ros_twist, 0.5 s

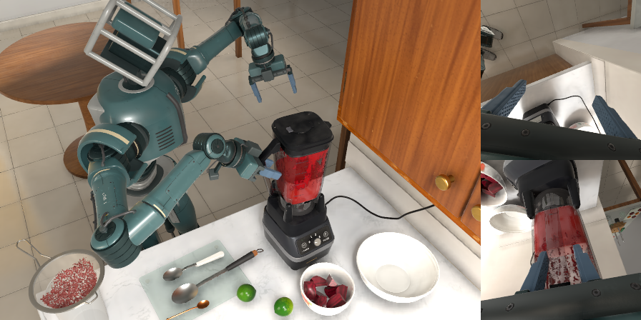R 462 -115 334, 61 48 -63, -63 78 -1, 40. L 380 247 320, 30 7 -95, 92 25 31, 106. Base. Camera 680 -981 1165, -25 70 -67, 95 31 -3

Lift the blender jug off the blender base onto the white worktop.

right_twist: {linear: {x: -0.001, y: -0.001, z: -0.001}, angular: {x: 0.00, y: 0.00, z: 0.00}}
right_gripper: {position: 0.000}
left_twist: {linear: {x: 0.000, y: 0.000, z: 0.000}, angular: {x: 0.00, y: 0.00, z: 0.00}}
left_gripper: {position: 0.106}
cmd_vel: {linear: {x: 0.000, y: 0.000}, angular: {z: 0.000}}
